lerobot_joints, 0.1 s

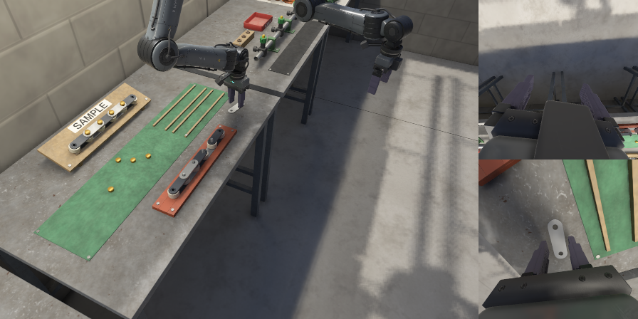R joints 0 34 -83 106 -13 -73 5, 67 -77 883, 0 -1 -100, -100 -2 0, 39. L joints 17 -2 -7 84 0 -101 7, 526 185 1041, 0 0 -100, 0 -100 0, 94. Torso joints 685. Base. Camera 831 -975 1726, -45 54 -71, 76 65 2
{"right_j1.pos": -0.2, "right_j2.pos": 33.7, "right_j3.pos": -83.0, "right_j4.pos": 106.3, "right_j5.pos": -13.2, "right_j6.pos": -72.8, "right_j7.pos": 5.4, "right_grip.pos": 42, "left_j1.pos": 16.9, "left_j2.pos": -2.1, "left_j3.pos": -6.8, "left_j4.pos": 83.8, "left_j5.pos": 0.0, "left_j6.pos": -100.8, "left_j7.pos": 7.1, "left_grip.pos": 100, "t1.pos": 684.8, "forward.pos": 0.0, "left.pos": 0.0, "turn_left.pos": 0.0}

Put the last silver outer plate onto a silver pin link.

{"right_j1.pos": 0.4, "right_j2.pos": 33.0, "right_j3.pos": -83.9, "right_j4.pos": 104.2, "right_j5.pos": -12.5, "right_j6.pos": -71.3, "right_j7.pos": 5.3, "right_grip.pos": 42, "left_j1.pos": 16.9, "left_j2.pos": -2.1, "left_j3.pos": -6.9, "left_j4.pos": 83.8, "left_j5.pos": 0.0, "left_j6.pos": -100.8, "left_j7.pos": 7.1, "left_grip.pos": 100, "t1.pos": 684.8, "forward.pos": 0.1, "left.pos": 0.1, "turn_left.pos": 0.0}
